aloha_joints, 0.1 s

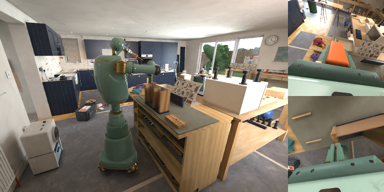R joints 86 16 -81 93 125 -121 119, 443 -29 1124, 1 -1 -100, -2 -100 1, 6. L joints 25 86 23 110 108 -92 45, 444 495 1436, 88 2 -48, 1 -100 -2, 42. Torso joints 447. Base. Camera -253 -1272 1431, 41 85 -32, 90 -44 -1
[0.442, 1.506, 0.409, 1.917, 1.888, -1.600, 0.794, 0.38, 1.502, 0.278, -1.409, 1.626, 2.177, -2.112, 2.074, 0.06, 0.447, 0.000, 0.000, 0.000]

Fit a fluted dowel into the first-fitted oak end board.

[0.443, 1.506, 0.410, 1.919, 1.888, -1.600, 0.795, 0.29, 1.493, 0.279, -1.412, 1.626, 2.167, -2.107, 2.070, 0.00, 0.447, 0.000, 0.000, 0.000]
